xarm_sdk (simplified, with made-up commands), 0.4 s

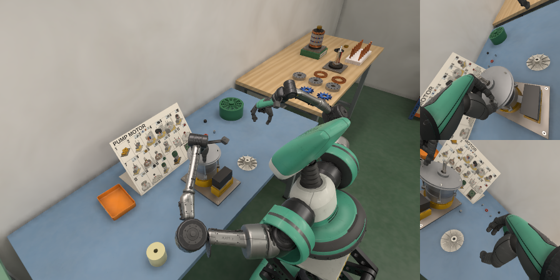R 473 -242 262, 0 0 -100, 98 17 0, 47, tips 15 16 124, 24 78 126, 6 78 125, -10 40 66, -21 39 59. L 550 94 216, -1 -1 -100, -71 71 0, 2, tips 17 -34 125, 17 -57 126, 6 -45 63, -10 -43 56, -22 -41 51. Base. Camera -33 683 1056, 51 -55 -66, -75 -66 -3
right.set_servo_cartesian([473.2, -241.7, 262.0, -179.9, 0.1, 100.1])
right.set_gripper_position(418)
right.move_thumb(15.3, 15.9, 124.0)
right.move_index(23.8, 78.0, 125.6)
right.move_middle(6.0, 78.2, 125.1)
right.move_ring(-10.2, 40.2, 66.0)
right.move_little(-21.4, 38.9, 59.4)
left.set_servo_cartesian([550.4, 93.9, 216.4, 179.8, -0.9, -134.9])
left.set_gripper_position(16)
left.move_thumb(16.7, -34.2, 124.6)
left.move_index(16.8, -57.1, 126.0)
left.move_middle(6.4, -45.0, 62.5)
left.move_ring(-10.4, -42.9, 56.2)
left.move_little(-21.9, -41.5, 51.2)
base.move(0.0, 0.0, 0.0)

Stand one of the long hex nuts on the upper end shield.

right.move_thumb(15.1, 16.1, 124.0)
right.move_index(23.9, 77.9, 125.5)
right.move_middle(6.0, 78.1, 125.1)
right.move_ring(-10.3, 40.1, 65.2)
right.move_little(-21.0, 38.9, 59.5)
left.set_servo_cartesian([550.7, 93.9, 206.3, 179.8, -0.8, -134.9])
left.set_gripper_position(0)
left.move_thumb(18.3, -46.1, 121.1)
left.move_index(18.3, -45.6, 121.6)
left.move_middle(6.4, -45.0, 62.4)
left.move_ring(-10.7, -42.5, 55.6)
left.move_little(-21.2, -40.7, 51.3)
base.move(-0.1, 0.0, 0.0)
